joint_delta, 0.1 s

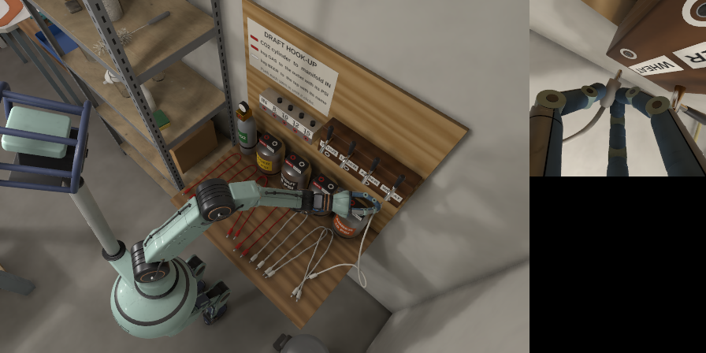R joints 28 33 87 39 -49 -28, 614 -468 388, 56 -82 9, -2 10 100, 7, tips 0 -24 145, 6 1 146, -4 2 146. Torso joints 227. Base. Camera 4 -505 1444, 36 33 -87, 68 -74 0

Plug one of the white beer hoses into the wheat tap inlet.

R497512474510508482515t500520491i472486476m527484476 B500500500
